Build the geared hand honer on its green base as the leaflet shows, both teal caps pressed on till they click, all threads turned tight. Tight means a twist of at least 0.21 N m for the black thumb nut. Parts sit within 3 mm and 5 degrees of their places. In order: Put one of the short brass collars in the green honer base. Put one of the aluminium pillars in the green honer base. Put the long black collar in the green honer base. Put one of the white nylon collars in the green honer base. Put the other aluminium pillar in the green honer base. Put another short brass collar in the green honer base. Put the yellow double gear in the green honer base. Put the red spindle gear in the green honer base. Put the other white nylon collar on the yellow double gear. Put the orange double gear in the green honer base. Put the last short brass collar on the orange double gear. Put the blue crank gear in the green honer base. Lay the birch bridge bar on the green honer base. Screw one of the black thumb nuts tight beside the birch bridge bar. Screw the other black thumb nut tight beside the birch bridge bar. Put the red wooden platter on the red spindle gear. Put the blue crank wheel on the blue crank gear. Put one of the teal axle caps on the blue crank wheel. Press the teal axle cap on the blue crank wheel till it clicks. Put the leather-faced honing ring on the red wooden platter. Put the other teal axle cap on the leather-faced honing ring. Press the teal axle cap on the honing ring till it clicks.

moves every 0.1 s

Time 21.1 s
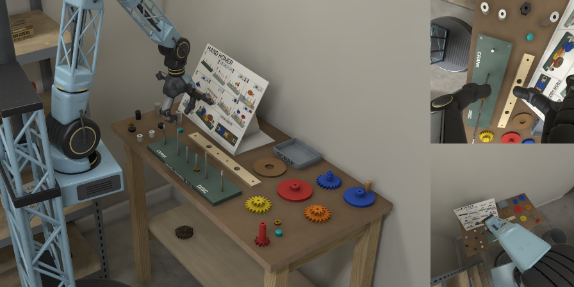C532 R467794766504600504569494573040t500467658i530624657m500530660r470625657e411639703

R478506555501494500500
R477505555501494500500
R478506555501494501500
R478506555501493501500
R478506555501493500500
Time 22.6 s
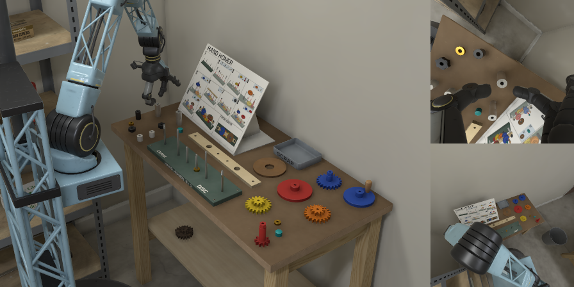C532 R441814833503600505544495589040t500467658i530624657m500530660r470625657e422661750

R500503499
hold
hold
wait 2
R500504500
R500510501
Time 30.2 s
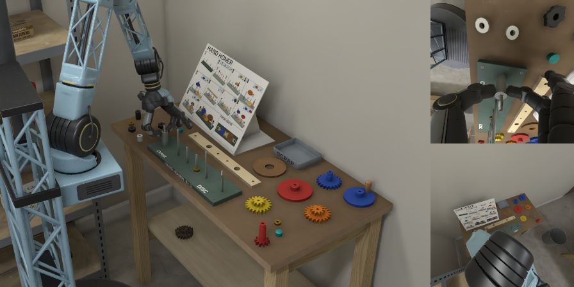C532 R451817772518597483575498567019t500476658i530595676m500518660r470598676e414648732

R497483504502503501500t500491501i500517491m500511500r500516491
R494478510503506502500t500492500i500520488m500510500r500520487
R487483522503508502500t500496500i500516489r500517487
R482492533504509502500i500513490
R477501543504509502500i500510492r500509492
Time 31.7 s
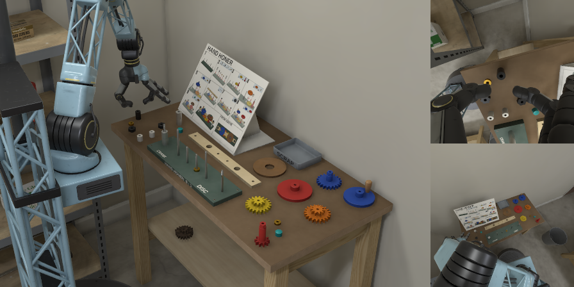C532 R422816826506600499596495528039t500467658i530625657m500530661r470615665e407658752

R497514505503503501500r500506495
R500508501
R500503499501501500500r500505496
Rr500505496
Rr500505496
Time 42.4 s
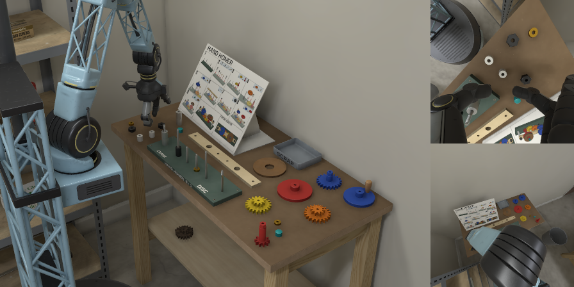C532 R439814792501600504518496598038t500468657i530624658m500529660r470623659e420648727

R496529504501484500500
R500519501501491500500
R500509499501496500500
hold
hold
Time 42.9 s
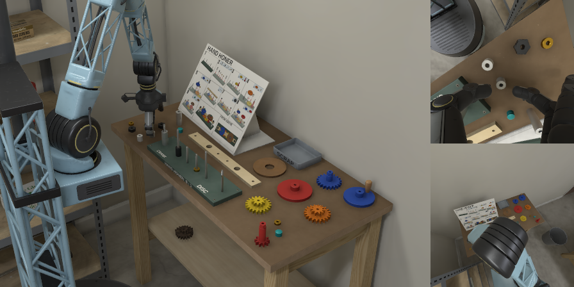C532 R437823793500600505501495600038t500468657i530624658m500529660r470623659e425653734

hold
R501503500
R501508499
R500513499
R499515500
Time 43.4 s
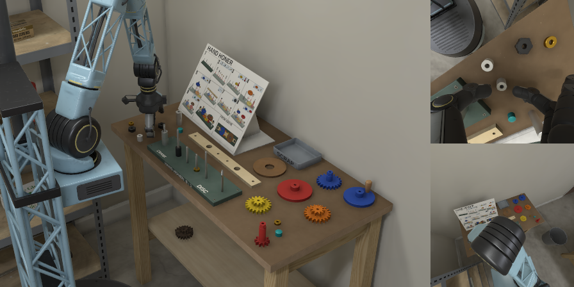C532 R438826793500600506502494600038t500468657i530624658m500529660r470623659e426654736

R500513500
R501510500
hold
hold
R499500500
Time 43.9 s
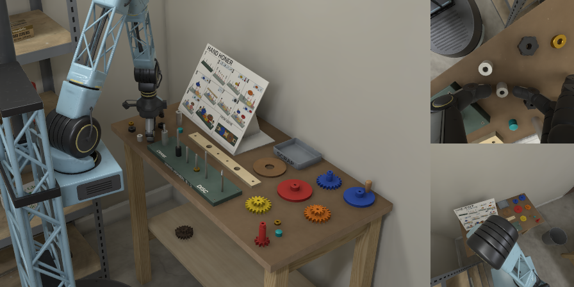C532 R438830793500600505502495600038t500468657i530624658m500529660r470623659e427656740

hold
R500500500t500502500m500498500r500502498
Rt500505500m500495500
Rt500509500m500492500
Rt500511500m500489500
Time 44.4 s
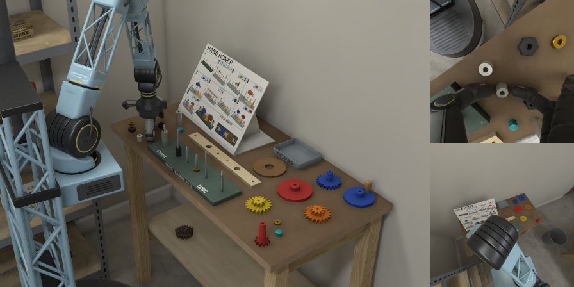C532 R438830793500600506502494600030t500472657i530624658m500525660r470622660e427656740

Rt500510500m500489500
Rt500508500m500495500
Rt500496500m500499499
Rt500498498i500498501m500494496r500500499
Rt500500497i500494505m500489494r500496503
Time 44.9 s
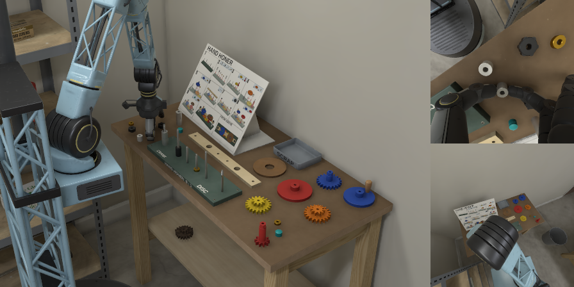C532 R438830793500600506502494600019t500477658i530623658m500519660r470621660e427656740

Rt500503497i500491507r500493506
R500499500t500507497i500492506m500490496r500493505
R500493500500501500500i500494504r500495504
R500485500500502500500i500498501m500491497r500496503
R500470499500506500500m500490496r500494504
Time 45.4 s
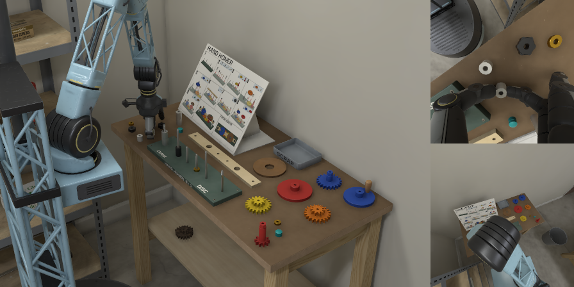C532 R437828793500600506503494600016t500477657i530606672m500516659r470611668e426655738

R500457498500510500500t500507498i500503498r500497502
R503447495500514500500
R506445490500516501500t500507497i500504497m500489495r500499501
R514449480500517501500
R521457468499518501500
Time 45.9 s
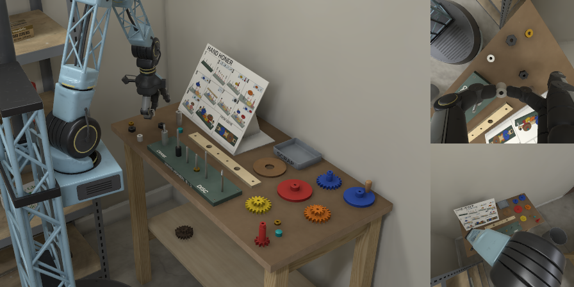C532 R440803789502600506526494596015t500478657i530603673m500516660r470607671e414643716

R528471459499518500500r500501500
R533483454499517500500
R535492451499516500500
R535496450500515500500
R534498450500514500500
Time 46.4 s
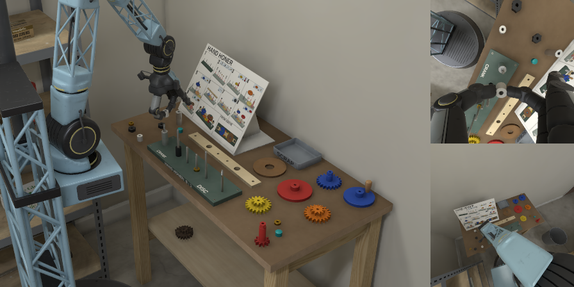C532 R456794765503600505553494584015t500478657i530602674m500516660r470607671e406638701

R535498450499515500500
R534500451499515500500
R532505455499515500500
R525517465499514499500
R517527477499513499500
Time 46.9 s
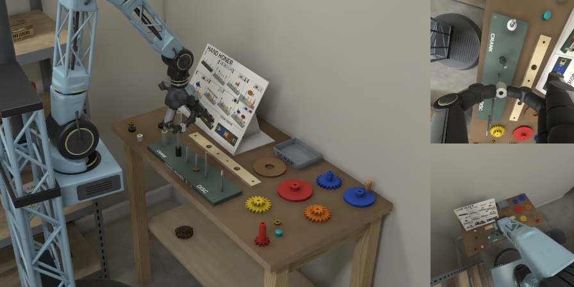C532 R472796742504600505574494567015t500478657i530602674m500516660r470607671e408638696

R508528488499510500500
R503521496499506500500
R501511499499503499500
hold
hold
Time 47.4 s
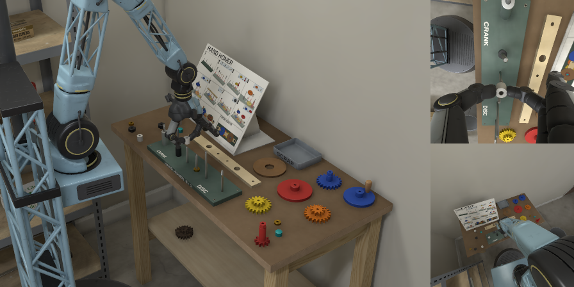C532 R474805739504600503580495559015t500478657i530602674m500516660r470607671e416640700

hold
R500505501499500500500
R500510501498500500500
R501513501
R501512501
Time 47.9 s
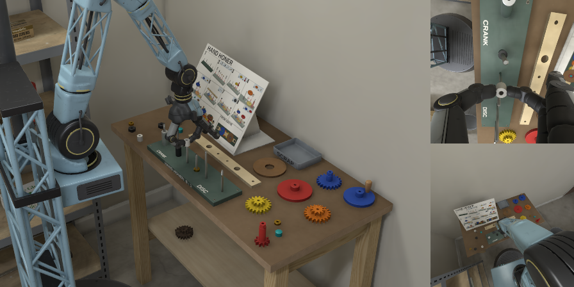C532 R474808739504600501580496560015t500478657i530602674m500516660r470607671e419641703

R500511500
R500512500
R500519500
R500527500
R500530500
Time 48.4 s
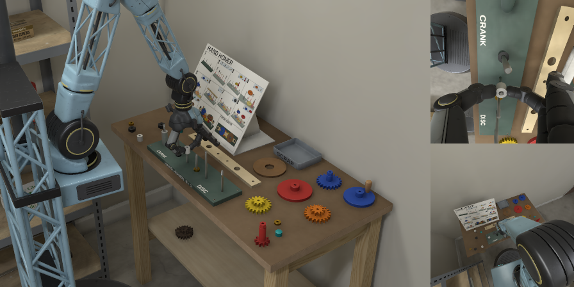C532 R474817739504600501580496560015t500478657i530602674m500516660r470607671e427644708

R500529500
R500521500500500500500
R500513500
R500505500
hold
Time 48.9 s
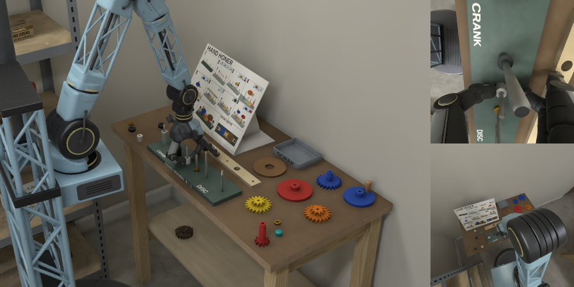C532 R474826739504600501580496559015t500478657i530602674m500516660r470607671e436649714

hold
Rt500503499i500503498m500494498
R500500500t500500501i500501500m500499500r500501500
Rt500499500m500501500
R500499500
R500499500t500499499r500501500
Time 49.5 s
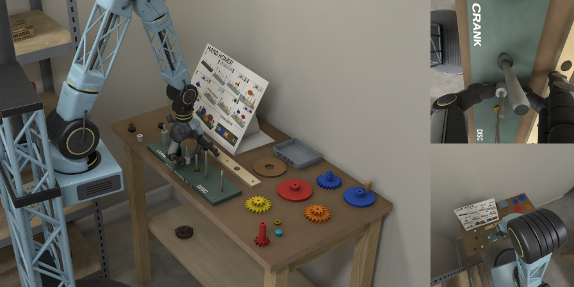C532 R474826739504600501580496560018t500476657i530602674m500518660r470607671e435649714

R500498500t500499500m500501500r500500501
R500495500t500495500i500505497m500506499r500503498
R500489500500498500500t500490502i500513491m500512499r500509493
R500476500500493500500t500489501i500511493m500512500r500511492
R500463500500488500500t500493501i500514489r500511492
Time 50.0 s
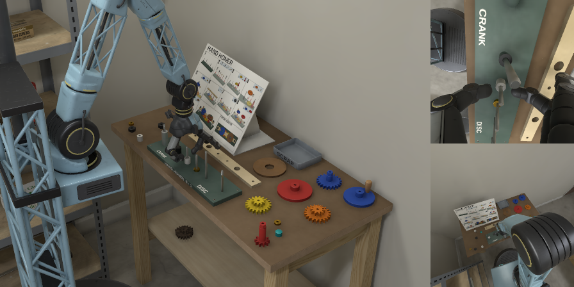C532 R474819739504600501576496565038t500467658i530613667m500529660r470616665e431646710

R500453501500484500500t500498500m500503501r500510492
R499449505500481500500t500501500i500509492
R497451516500478501500i500507494r500504496
R495458528500476501500
R494472540500475501500r500502498
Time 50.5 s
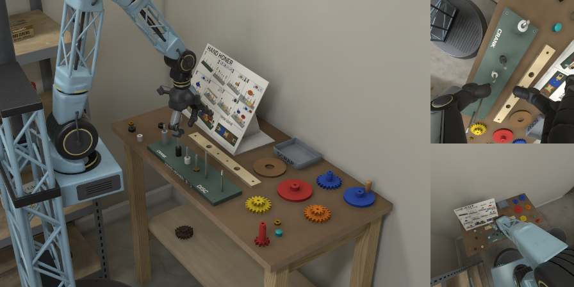C532 R473796747504600503547496588040t500467658i530624657m500530660r470621660e413639697

R493485549500476500500r500504496
R492497554500478501500
R491504556500480501500
R491508555501482501500
R491508555501482500500r500505496
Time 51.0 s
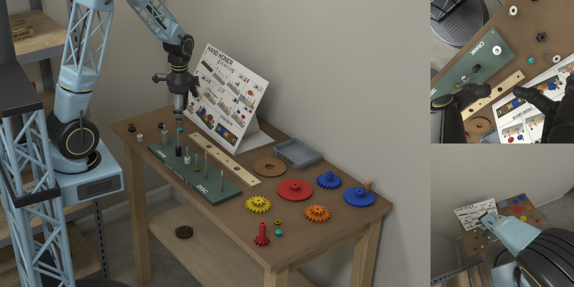C532 R469795775501600504512496599040t500467658i530625657m500530660r470622660e419642706

R491508555501482500500
R492508555501482500500r500503497
R492508555501482500500
R492509554501481500500
R491513552501481500500
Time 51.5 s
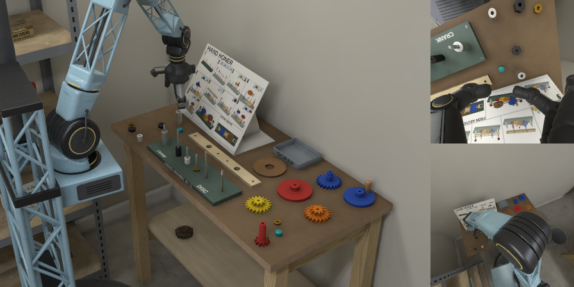C532 R465800803500600504479496598040t500467658i530625657m500530660r470625656e430649721

R492518547501481501500
R495526535501481501500
R497531522501483500500
R499527510502488500500
R499518503501493500500
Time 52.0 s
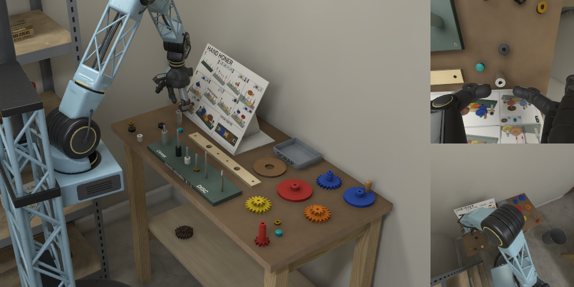C532 R463813817497600504453495588040t500467658i530625657m500530660r470625656e441660735

R500508499501497500500
hold
hold
hold
R501505500
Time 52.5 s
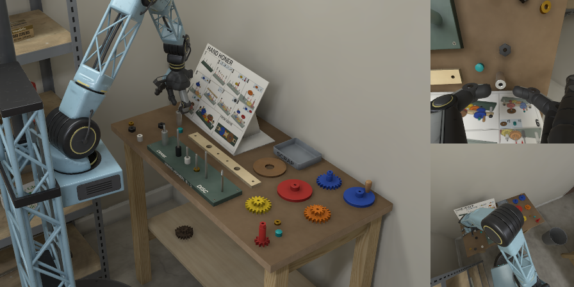C532 R462814816497600505451495587040t500467658i530625657m500530660r470625656e442661736

R501510499
R501516499
R501518499
R500516499
R500512500
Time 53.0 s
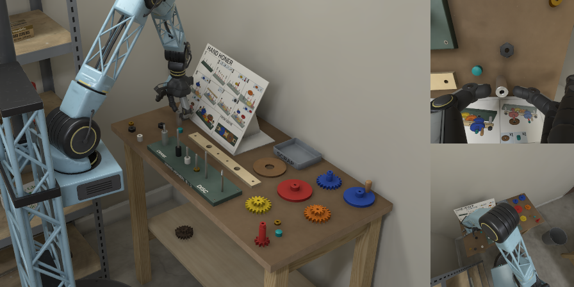C532 R463822816497600505451495587040t500467658i530625657m500530660r470625656e445664739

R500506499
R500502500
hold
hold
Rt500504500m500496500
Rt500507500m500493500
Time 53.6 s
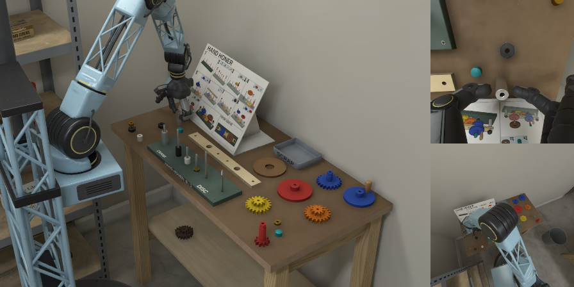C532 R463823816497600505451495587037t500469658i530625657m500529660r470625656e445665740

Rt500511500m500490500
Rt500511500m500489500
Rt500509500m500495500
Rt500499500
Rt500497498i500498501m500495497r500498502
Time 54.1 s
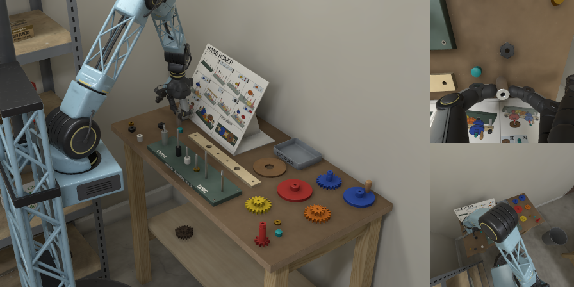C532 R463823816497600505451495587021t500477659i530625657m500521661r470625656e445665740

Rt500499497i500493506m500490495r500493506
Rt500503496i500493506m500488493
Rt500505497i500492506m500491495r500492506
R500496500t500508497i500492506m500490496r500492506
R500491500500501500500i500492506m500491497r500492506
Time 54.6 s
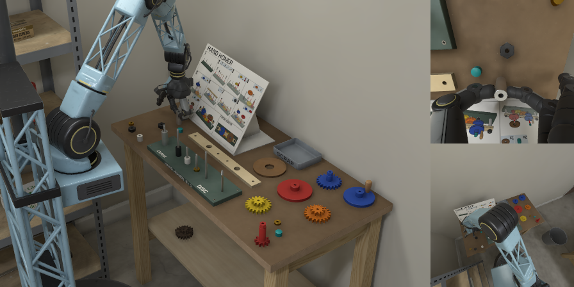C532 R463822816497600505451495587018t500476657i530614665m500517659r470615665e445665740

R501480497500504500500i500492505r500492505
R503469492500509500500i500492505m500490496r500492505
R506463482500512500500i500492505m500489495r500492505
R510465469500515500500i500492505r500492505
R514473458500515500500i500492505r500492505
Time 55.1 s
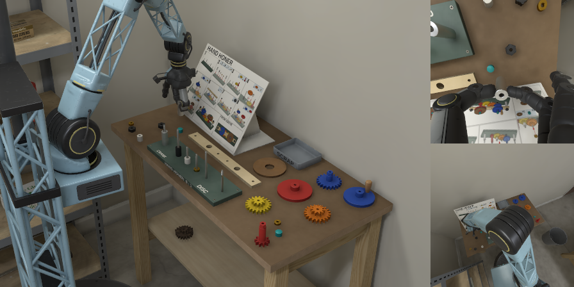C532 R466807807499600505469494595018t500476657i530602673m500518660r470603672e438656729

R518481451500515500500i500493503r500492504
R518486448500514501500
R518488447499514501500
R519488447499514500500i500498501r500497501
R519488447499514500500
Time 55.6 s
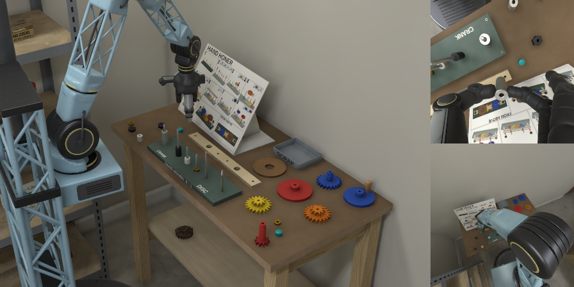C532 R475800780500600506494494600018t500476657i530596676m500518660r470595676e430647712

R518488447499514500500
R518488447499514501500
R518488448499514500500
R519488448500514500500
R518488447500514500500
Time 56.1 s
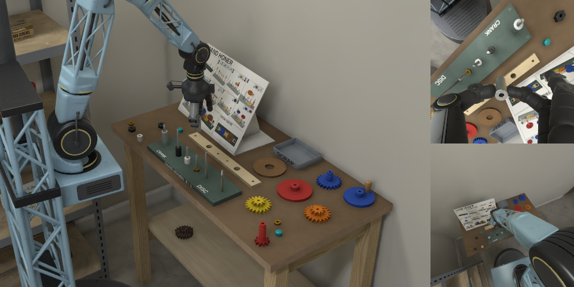C532 R484793753501600506519494598018t500476657i530595676m500518660r470594676e422641699

R519488447499514500500
R518488447499514500500
R518487448499514500500
R518487448499514500500
R519488448499514500500
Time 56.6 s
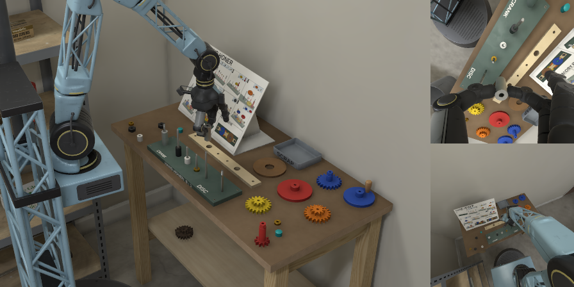C532 R493787726502600505543494590018t500476657i530595676m500518660r470594676e414638690

R519489448499514500500
R519488447499514500500
R518490449499514500500
R517495452499515500500
R513506460499514500500
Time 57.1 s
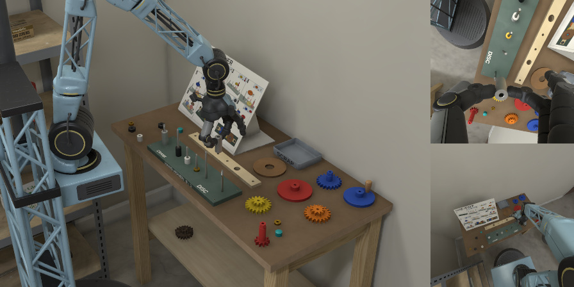C532 R502783700503600505564494576018t500476657i530595676m500518660r470594676e412638686

R510519472499514500500
R506525485499511500500
R503522494500507500500
R500513498500504499500
hold
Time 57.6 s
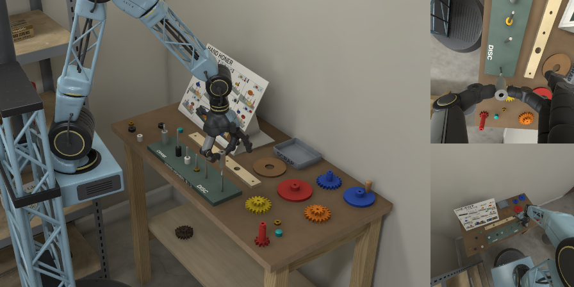C532 R504792694504600504575494566018t500476657i530595676m500518660r470594676e421640685

R500501501
hold
hold
R500504502499500500500
R501509504
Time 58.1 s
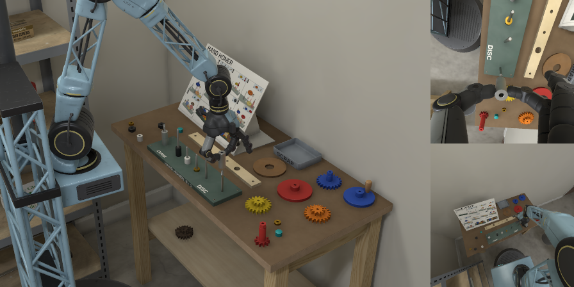C532 R504794695504600503575495566018t500476657i530595676m500518660r470594676e421640685

R501511503499500501500
R501510502
R500510501
R500512501
R500518500
